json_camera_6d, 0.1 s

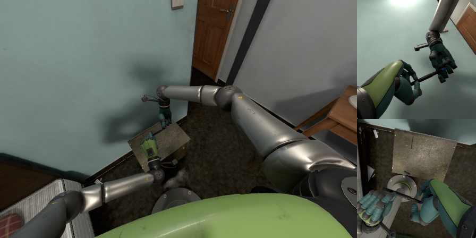R -87 66 701, 11 99 -12, -15 14 98, 15, tips 17 26 106, 17 68 108, 6 43 73, -10 39 64, -22 39 59. L -151 88 692, -15 -52 84, 29 79 54, 0, tips 18 -37 107, 19 -56 108, 6 -45 62, -10 -43 56, -22 -42 51. Camera 949, 0 -59 -81
{"right": {"position": [-0.087, 0.066, 0.701], "rotation": [-0.983, 0.090, -0.162, -0.149, 0.136, 0.980], "gripper": 0.015, "thumb": [0.017, 0.026, 0.106], "index": [0.017, 0.068, 0.108], "middle": [0.006, 0.043, 0.073], "ring": [-0.010, 0.039, 0.064], "little": [-0.022, 0.039, 0.059]}, "left": {"position": [-0.151, 0.088, 0.692], "rotation": [0.944, -0.327, -0.035, 0.292, 0.787, 0.544], "gripper": 0.000, "thumb": [0.018, -0.037, 0.107], "index": [0.019, -0.056, 0.108], "middle": [0.006, -0.045, 0.062], "ring": [-0.010, -0.043, 0.056], "little": [-0.022, -0.042, 0.051]}}

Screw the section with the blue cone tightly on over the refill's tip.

{"right": {"position": [-0.087, 0.062, 0.702], "rotation": [-0.969, 0.083, -0.231, -0.233, -0.019, 0.972], "gripper": 0.015, "thumb": [0.017, 0.026, 0.106], "index": [0.018, 0.067, 0.107], "middle": [0.006, 0.043, 0.074], "ring": [-0.010, 0.040, 0.065], "little": [-0.021, 0.039, 0.059]}, "left": {"position": [-0.151, 0.089, 0.694], "rotation": [0.924, -0.371, -0.093, 0.376, 0.838, 0.395], "gripper": 0.000, "thumb": [0.019, -0.042, 0.105], "index": [0.020, -0.049, 0.103], "middle": [0.006, -0.045, 0.063], "ring": [-0.010, -0.043, 0.055], "little": [-0.022, -0.042, 0.051]}}
